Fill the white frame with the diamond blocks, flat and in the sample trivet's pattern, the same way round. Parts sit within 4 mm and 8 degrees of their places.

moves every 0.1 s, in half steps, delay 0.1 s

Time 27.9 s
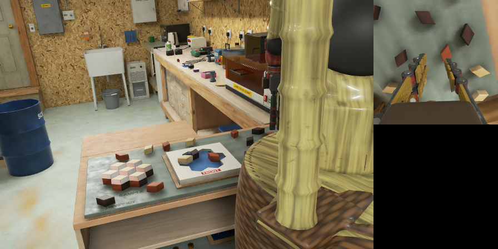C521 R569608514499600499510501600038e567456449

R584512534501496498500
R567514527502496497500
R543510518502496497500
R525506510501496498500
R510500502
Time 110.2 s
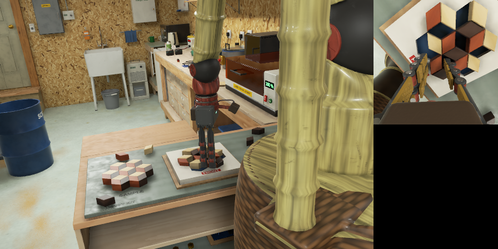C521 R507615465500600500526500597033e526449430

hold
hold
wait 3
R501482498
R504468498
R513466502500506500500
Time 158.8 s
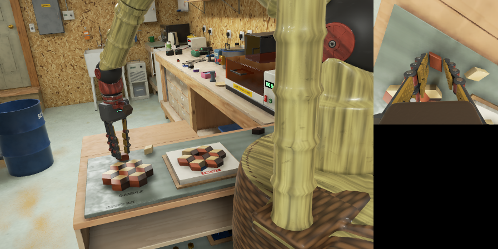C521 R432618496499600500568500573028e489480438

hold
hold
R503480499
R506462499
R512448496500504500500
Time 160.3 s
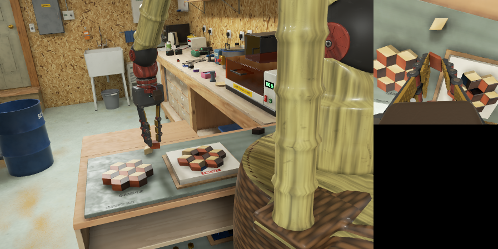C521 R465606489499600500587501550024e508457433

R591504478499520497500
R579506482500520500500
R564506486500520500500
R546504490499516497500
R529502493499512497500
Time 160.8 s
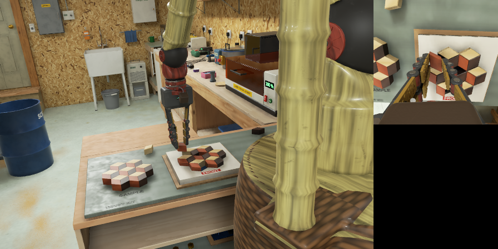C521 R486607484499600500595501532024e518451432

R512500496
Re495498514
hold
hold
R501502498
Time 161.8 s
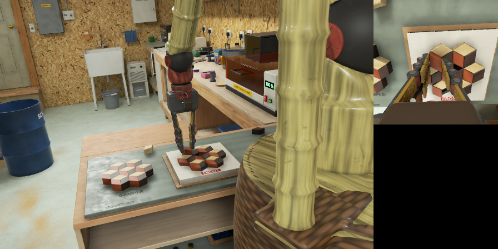C521 R490611483500600500596500527024e519452434

R504508498
R503506499
hold
hold
R502496497
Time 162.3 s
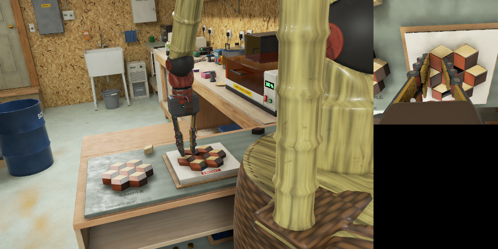C521 R490614483500600500596500527024e518454435

hold
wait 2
R503496499500500500510
R503496499500500500505
hold
hold
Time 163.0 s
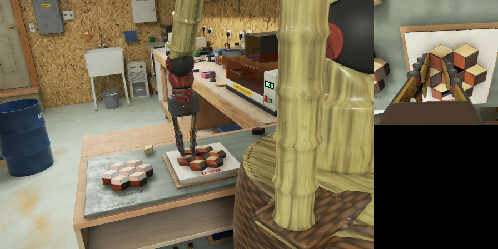C521 R490613483500600500596500527024e518454435

R501498498
hold
hold
hold
R503488499
R502480501
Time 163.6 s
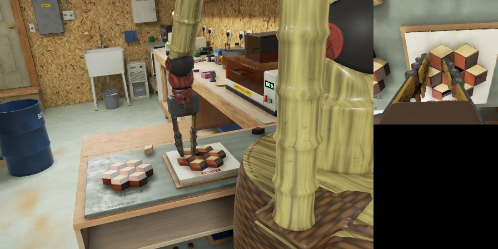C521 R490613483500600500596500527030e518454435

R494476505500504500500
R482478512500508500508
R464482524500512500500
R449488535499514502500
R433492548499514502500
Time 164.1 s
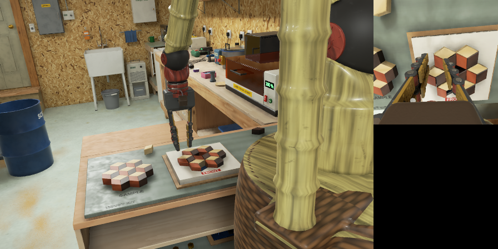C521 R485609486500600500598500522030e517453434

R422494556500514500500
R420498556500514500500
R421504555502516501500
R431512547502516501500
R444514539501514503500
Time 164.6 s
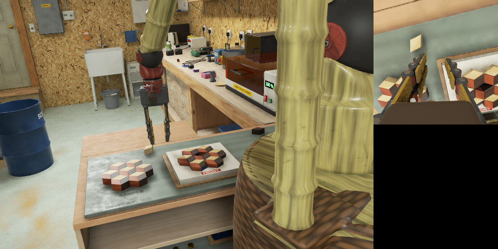C521 R464609501501600499600499508038e506464440

R463510525501510503500
R480504515503508502500
R494500505
R502498501501502503500
hold
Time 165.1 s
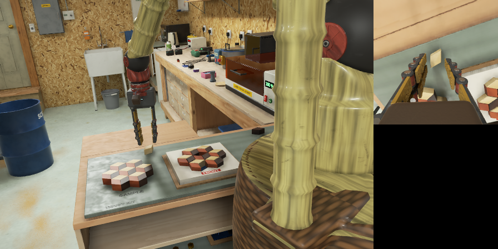C521 R454613507500600500600500498038e501472443

hold
R503508499500502500500
R503518499500504500500
R503522499
R503516499500500500479
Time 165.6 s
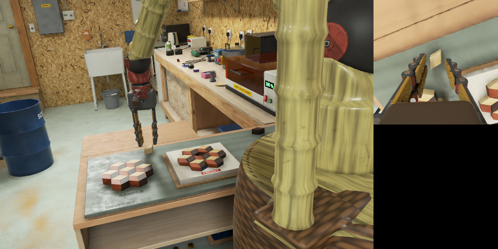C521 R454615507500600499600500496038e501474444

R504510498
R504504498
hold
hold
hold
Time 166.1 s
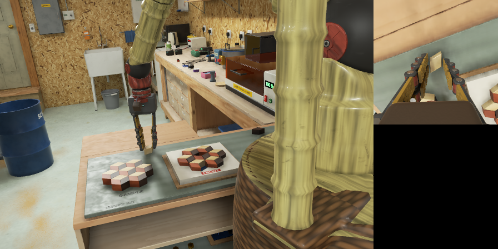C521 R454618507500600499600500496027e500476445

hold
hold
hold
R503478499
R504460498502502501490
R512450494502508501500
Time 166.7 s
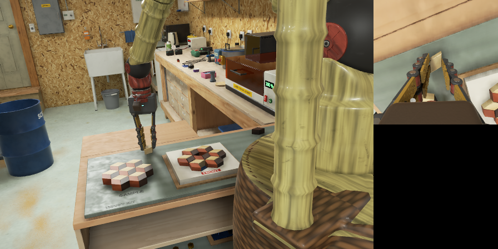C521 R454617507500600499600500496024e501475445

R525452485500516500500
R540460477498524499500
R557472467498530499500
R573484458498532499500
R585490452498532499500
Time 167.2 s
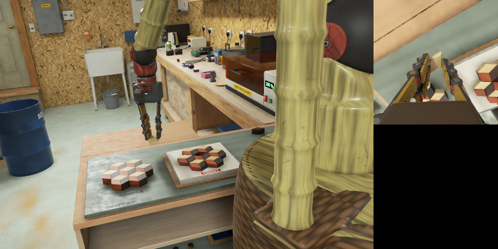C521 R462607503500600500598500479024e507463440

R590494448500530500500
R590498448500530500500
R590502448498532499500
R587504448498532499500
R577506456498532499500
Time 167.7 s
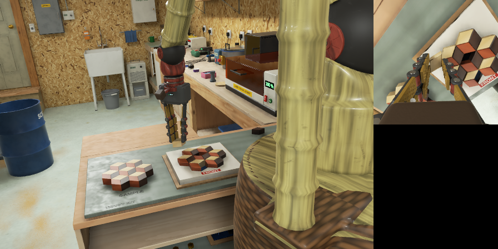C521 R486606489499600501587501451024e518452434

R562506463498530499500
R543506474498524499500
R525502485498516499500
R512500494498508499500
hold
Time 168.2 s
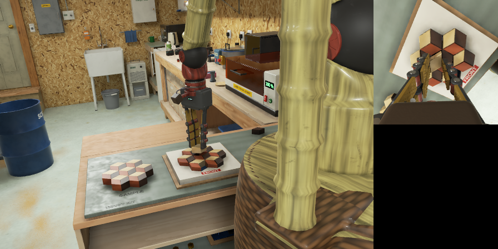C521 R500608481499600500573500432024e525448432

R502496497
hold
hold
R501502498501502498500
R500508500
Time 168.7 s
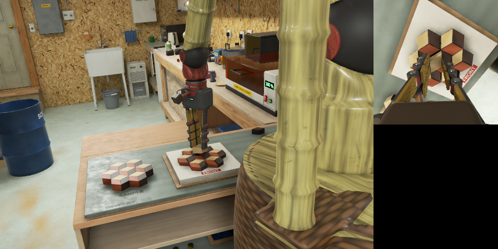C521 R501608480500600499572500430024e525448432

R500512500
R503512499
R504512498
R502510497
R501506498
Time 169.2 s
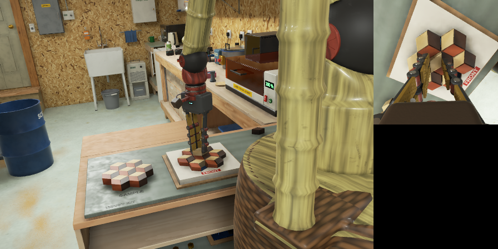C521 R501611481501600500571499430024e524451434

R501504498
hold
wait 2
R503498499500500500510
R503498499500500500505
hold
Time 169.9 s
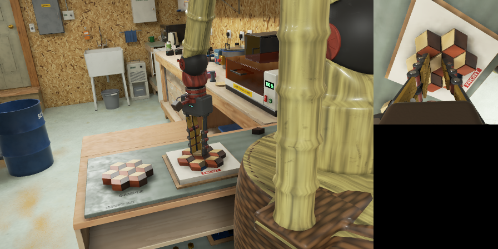C521 R501613481501600500571499430024e524452435

hold
hold
hold
hold
hold
R501490498
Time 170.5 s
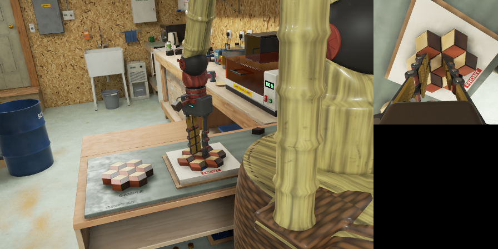C521 R501613481501600500571499430029e524452435

R503482499
R510476507502502501500
R521478515502504501508
R537482528500506500500
R551488543500508500500
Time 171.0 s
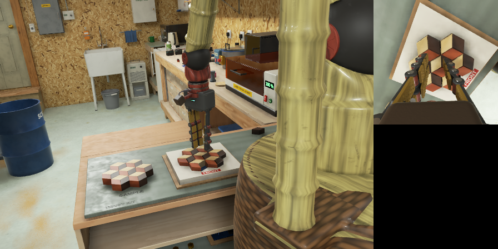C521 R503609482500600501570500429029e526449434

R567492558499508502500
R578494566500508500500
R581494569500506500500
R581496566501506498500
R580496568501508498500
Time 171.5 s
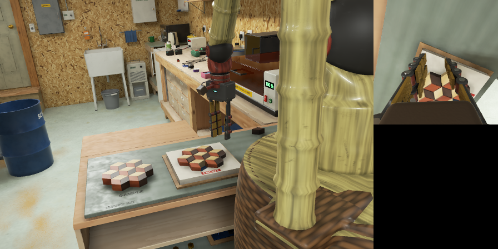C521 R522608500499600499564500424037e537451441

R580496568501508498500
R580496568501508498500
R578496566501508498500
R578502566501506498500
R576506565501506498500
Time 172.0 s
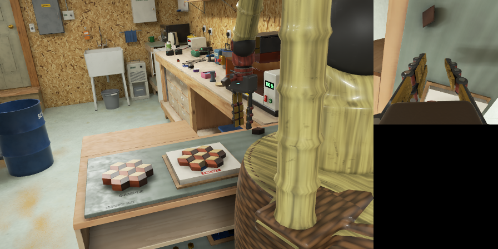C521 R544608520499600499559500419037e550458450

R566510556501508498500
R554514545503508499500
R535512530504506498500
R519506515
R507498505501502498500
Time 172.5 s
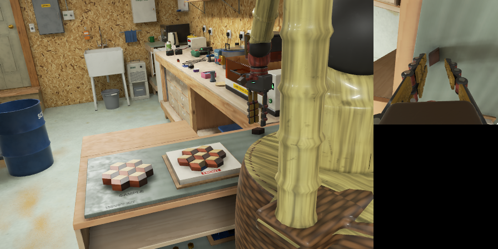C521 R559612533500600500554500416037e559467458

hold
R499496497
hold
hold
hold
R498496496
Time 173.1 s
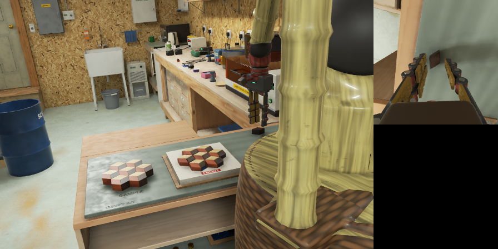C521 R559613534500600500553500415037e559468459

R496494495
hold
hold
hold
R498508499500498500500
